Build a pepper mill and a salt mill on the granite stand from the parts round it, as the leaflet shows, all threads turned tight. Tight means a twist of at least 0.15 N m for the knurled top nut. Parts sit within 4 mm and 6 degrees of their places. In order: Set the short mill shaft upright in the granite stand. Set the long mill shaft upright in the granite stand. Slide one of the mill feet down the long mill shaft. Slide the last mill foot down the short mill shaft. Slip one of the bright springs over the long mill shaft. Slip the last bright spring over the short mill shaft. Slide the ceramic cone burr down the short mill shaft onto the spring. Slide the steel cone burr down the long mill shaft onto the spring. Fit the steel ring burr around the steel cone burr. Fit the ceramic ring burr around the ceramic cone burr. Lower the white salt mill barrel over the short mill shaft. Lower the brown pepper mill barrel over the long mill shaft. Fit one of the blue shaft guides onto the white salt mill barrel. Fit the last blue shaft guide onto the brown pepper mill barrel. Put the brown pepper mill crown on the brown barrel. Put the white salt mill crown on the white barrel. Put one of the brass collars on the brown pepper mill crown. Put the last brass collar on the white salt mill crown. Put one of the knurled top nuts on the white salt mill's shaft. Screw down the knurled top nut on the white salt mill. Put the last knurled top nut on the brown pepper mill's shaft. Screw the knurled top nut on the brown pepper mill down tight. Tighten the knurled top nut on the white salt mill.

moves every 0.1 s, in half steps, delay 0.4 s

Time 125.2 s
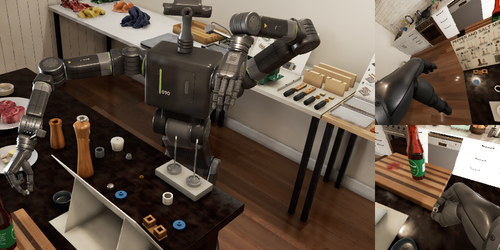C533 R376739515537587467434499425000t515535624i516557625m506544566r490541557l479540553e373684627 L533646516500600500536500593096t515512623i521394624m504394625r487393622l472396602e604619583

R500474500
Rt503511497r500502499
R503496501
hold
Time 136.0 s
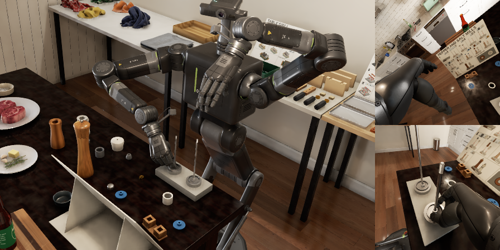C533 R500753573550586503506500400008t515530625i515563626m506544565r490542558l479540552e422698653 L526646512500600500568500573096t515512623i521394624m504394625r487393622l472396602e616619549

R498494501r500500502l501500502
R496488501t500499500m500500502r500500502
R494478502l500500501
R492468503r500500501l500500501
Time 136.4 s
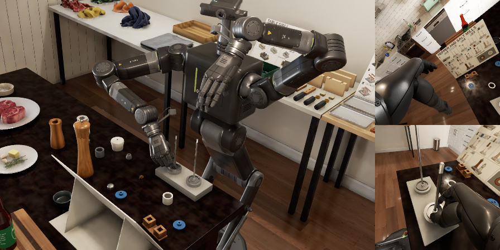C533 R500753573550586503506500400008t515530625i516564625m507543571r490540563l478538557e422698653 L526646512500600500568500573096t515512623i521394624m504394625r487393622l472396602e616619549

R490464501
R492472501
R496482501
R498492501
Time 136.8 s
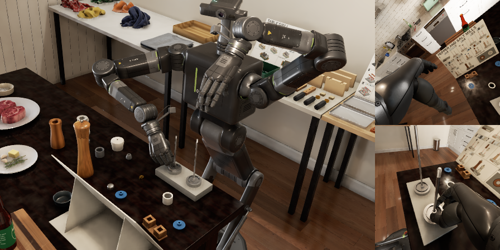C533 R499749573550586503506500400009t515529625i516564625m507543574r490540566l479539559e421695654 L526646512500600500568500573096t515512623i521394624m504394625r487393622l472396602e616619549

hold
hold
hold
Rt500499500i500502501
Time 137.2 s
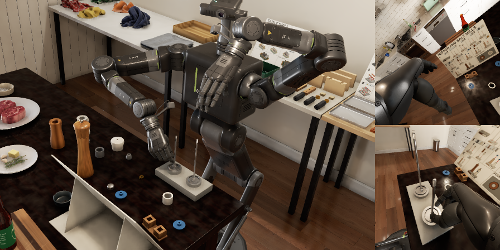C533 R498745573550586503506500400009t515529625i516564625m507543574r490540566l479539559e420692654 L526646512500600500568500573096t515512623i521394624m504394625r487393622l472396602e616619549

Rt500491502i499512503
Rt500476502i499525502
Rt500467500i500532499
Rt500469497i500529496
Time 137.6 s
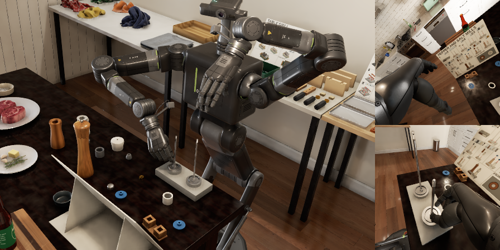C533 R498745572550586503506500400010t515529625i515564625m507543574r490540566l479539559e420692654 L526646512500600500568500573096t515512623i521394624m504394625r487393622l472396602e616619549

hold
hold
Rt500497499
hold
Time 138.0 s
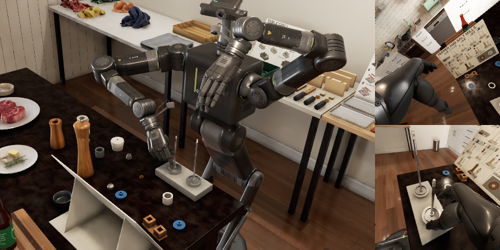C533 R498745572550586503506500400060t515497625i515599626m507543574r490540566l479539559e421692654 L526646512500600500568500573096t515512623i521394624m504394625r487393622l472396602e616619549

R498498505t500508501i500496501
R493498509t500514501i500490501
R481496519t500514499i500488500
R467494533499500503500t500511494
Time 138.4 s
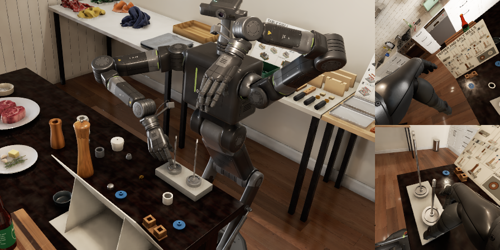C533 R498745572550586503506500400070t515488623i515604624m507543574r490540566l479539559e421692654 L526646512500600500568500573096t515512623i521394624m504394625r487393622l472396602e616619549

R453490546t500511487i500491490e489474567
R436488560t501511485i501488483e491464590
R426486572t501510488i501490484
R421488578501500502500i501491492
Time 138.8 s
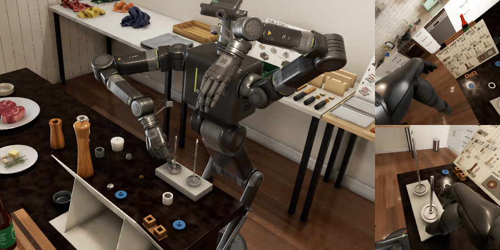C533 R495745576550587503506500400047t515505622i515590625m507543574r490540566l479539559e419691659 L526646512500600500568500573096t515512623i521394624m504394625r487393622l472396602e616619549

R421488578i501497498
R419488579t501505500i501495500
R419488577t500502500i500498499
R418490580501500502500t500499500i500499500
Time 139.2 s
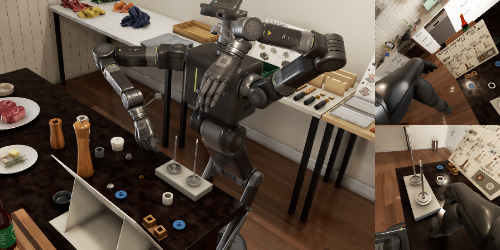C533 R480743589549587502505499400027t516518607i516576608m507543574r490540566l479539559e419685680 L525646513500600500568500573096t515512623i521394624m504394625r487393622l472396602e616619549

R417492578t500499500i500499500
R419494577501498502500t500501500i501497500r500500499
R417494578501498502500t500503500i500499500r500499500
R419494577t500502500i500498500r500499500
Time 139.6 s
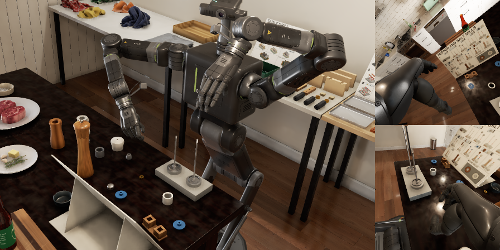C533 R464740605548588502505499400022t517520606i517572607m507543574r490540566l479539559e426683703 L525646513500600500568500573096t515512623i521394624m504394625r487393622l472396602e616619549

R417494578501500502500i499500500r500500501
R419496577t500501500
R419498577501498504500i500501500
R417498578
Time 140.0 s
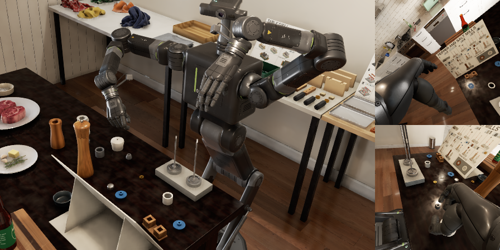C533 R447739621547588502505499400020t517522606i517571608m507543574r490540566l479539559e435681718 L525646513500600500568500573096t515512623i521394624m504394625r487393622l472396602e616619549

R418498575
R419498577501500502500
R419498577
R419498577
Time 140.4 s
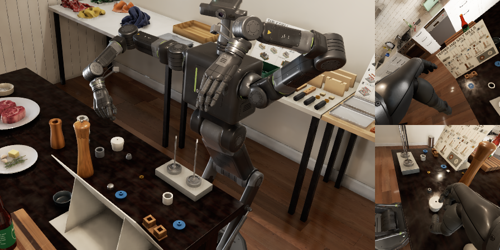C533 R432739635545589502506499400019t517523606i517571608m507543574r490540566l479539559e440679724 L525646513500600500568500573096t515512623i521394624m504394625r487393622l472396602e616619549

R420500574503500501500
R420500574501500504500
R418504575
R423512571
